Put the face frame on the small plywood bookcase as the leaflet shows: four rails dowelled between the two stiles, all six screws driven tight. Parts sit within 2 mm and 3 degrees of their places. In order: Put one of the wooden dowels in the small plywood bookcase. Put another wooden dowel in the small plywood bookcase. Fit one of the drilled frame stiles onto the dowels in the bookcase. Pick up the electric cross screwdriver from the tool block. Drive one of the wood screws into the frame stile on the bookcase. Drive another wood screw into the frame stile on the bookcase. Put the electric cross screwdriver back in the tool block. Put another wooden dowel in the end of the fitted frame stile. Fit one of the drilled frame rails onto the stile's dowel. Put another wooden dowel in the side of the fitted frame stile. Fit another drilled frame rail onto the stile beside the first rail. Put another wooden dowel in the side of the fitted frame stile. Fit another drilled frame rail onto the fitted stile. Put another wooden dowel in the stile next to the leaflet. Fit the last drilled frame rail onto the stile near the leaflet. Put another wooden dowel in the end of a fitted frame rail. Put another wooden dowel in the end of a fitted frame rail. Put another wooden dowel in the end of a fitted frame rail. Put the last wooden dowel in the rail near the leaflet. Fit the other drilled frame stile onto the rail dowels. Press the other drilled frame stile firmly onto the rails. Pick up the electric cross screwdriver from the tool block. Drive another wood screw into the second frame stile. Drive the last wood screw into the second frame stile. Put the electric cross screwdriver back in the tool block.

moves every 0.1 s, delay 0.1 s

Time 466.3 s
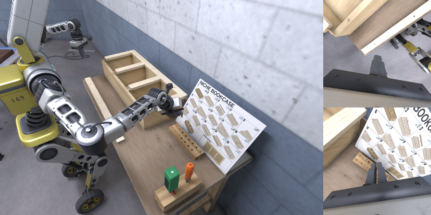C542 R520655413553577536584446493006e444617339 L366645536499600500470499405000e298610548

R464498533487477485500
R464500534486478485500
R464500534485479485500
R464499534485479485500
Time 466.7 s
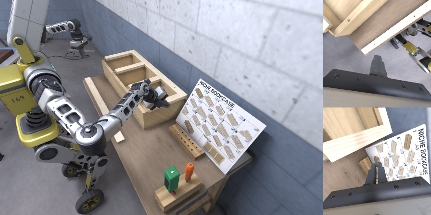C542 R504655428558572538565431532006e445619340 L366645536499600500470499405000e298610548

R464499534485479484500
R464499534485480484500e513513519
R464499534484480484500
R465499534484481483500
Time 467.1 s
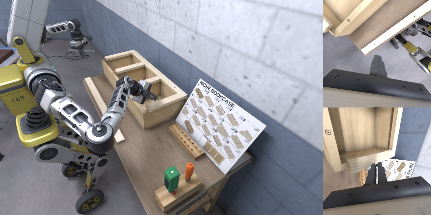C542 R490654441562567541537429561006e449623345 L366645536500600500470499405000e298610548

R464500534484481483500
R464499534483481483500
R464500534483482483500
R464502534483483483500
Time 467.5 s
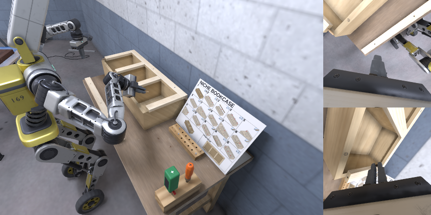C542 R474654455567561543498443582006e456632361 L366645536499600500470499405000e298610548

R464504533482483483500
R464507533481484482500
R466509532482485483500
R467510531482485484500
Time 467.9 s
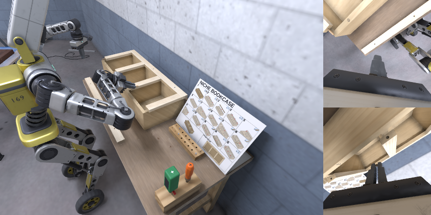C542 R458656470571554544465473590006e459638384 L366645536499600500470499405000e298610548

R472508526485487486500
R480506519490491490500
R489504510494495494500
R495501504
